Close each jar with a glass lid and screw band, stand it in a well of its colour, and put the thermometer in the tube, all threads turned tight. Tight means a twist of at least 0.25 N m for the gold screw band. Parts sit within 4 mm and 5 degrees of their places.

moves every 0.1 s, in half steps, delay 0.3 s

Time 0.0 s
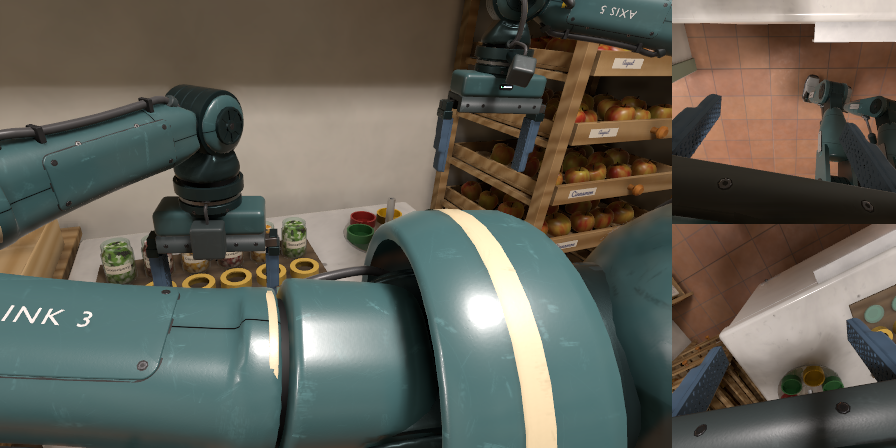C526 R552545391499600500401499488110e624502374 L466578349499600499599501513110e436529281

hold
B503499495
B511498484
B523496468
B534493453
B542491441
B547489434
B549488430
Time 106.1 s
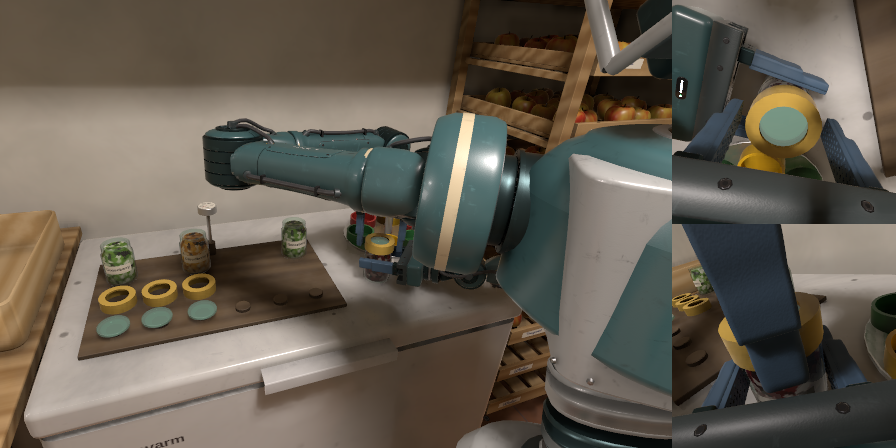C526 R520614441408510539539500592056e636583392 L525607438500600500401500514073e463548397

L500500500500388500500
L500500500500388500500
L500500500500388500500
L500500500498388499500e499494502
L500500500498388499500
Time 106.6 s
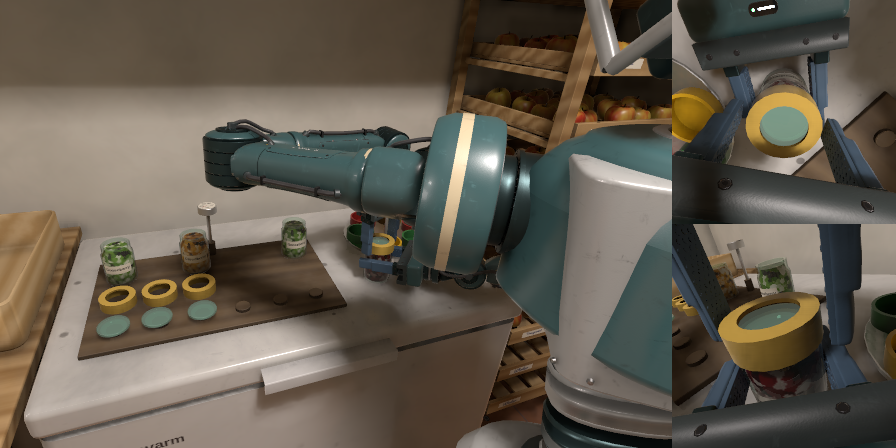C526 R520614441408510539539500592056e636583392 L525607438500600500438500422073e463548397

L500500500500388500500
L500502500500388500500
L500500500500388500500
L500500500498388499500
L500500500499388497500
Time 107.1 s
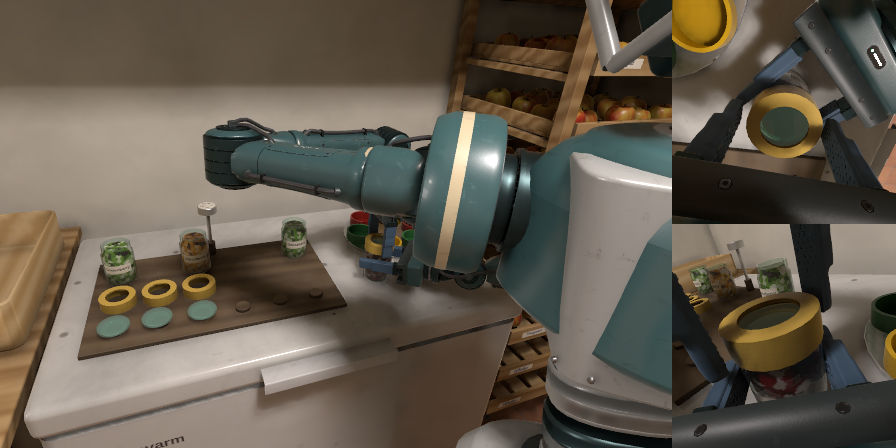C526 R520614441408510539539500592056e635582392 L525607438500600500536500407073e463547397

L500500500500388500500
L500500500500388500500
L500500500500388500500
L498500499500388500500
L500500500498396499500
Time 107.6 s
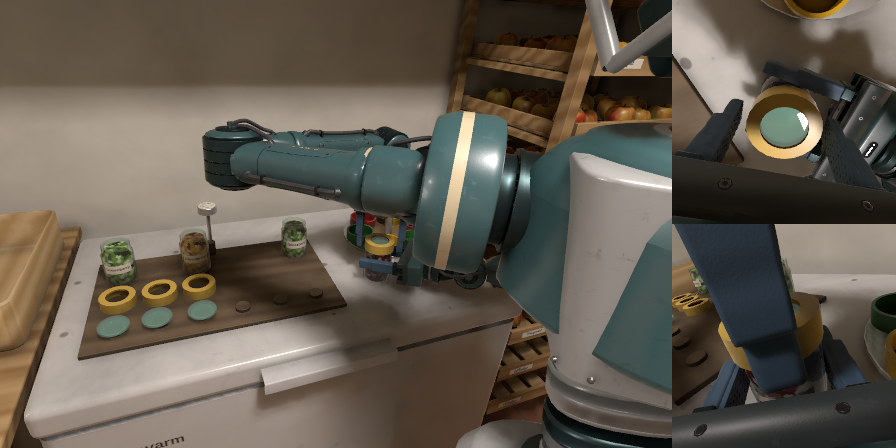C526 R520614441408510539539500592056e635582392 L525607438500600500599500483073e463548397

L500500500498434499500
L500500500500476500500
hold
hold
L500500500500502500460
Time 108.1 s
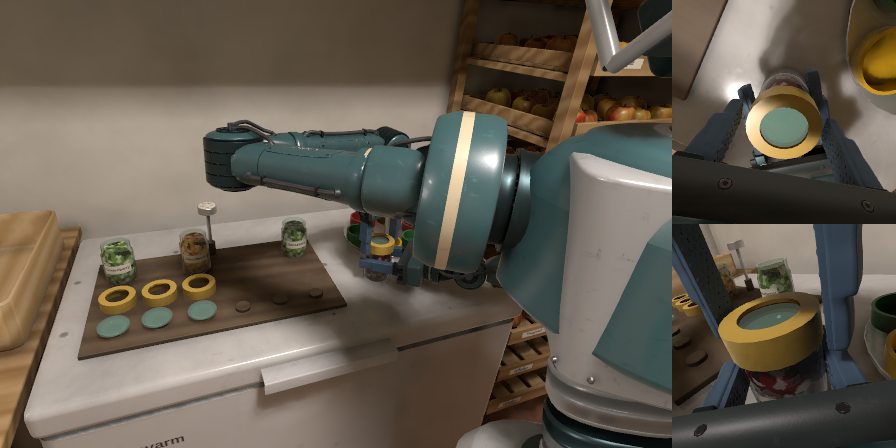C526 R520614441408510539539500592056e635582392 L525607438500600499574501567073e463548397

L500500500500500500460
L500500500500500500460
L500500500500500500460
L500500500500500500490
L500500500500500500490
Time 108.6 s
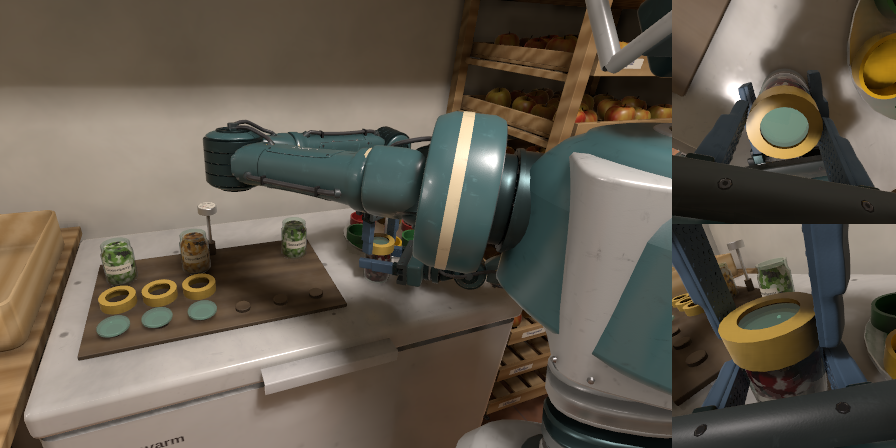C526 R520614441408510539539500592056e635582392 L525607438499600500573501568060e463548397

L500500500500504500490
L500504500500516500500
L500506500500536500500
L500506500500568500500
L500506500500596500500
L500506500500610500500
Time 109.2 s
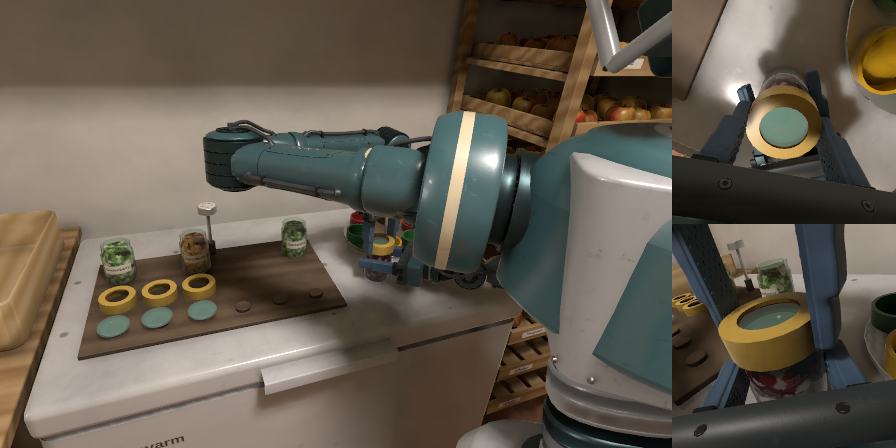C526 R520614441409510539539500592056e635582392 L525607438499600500578501562059e463548397

L500506500500614500500
L500506500500614500500
L500506500501614498500
L500506500501612498500
L500506500500612500500
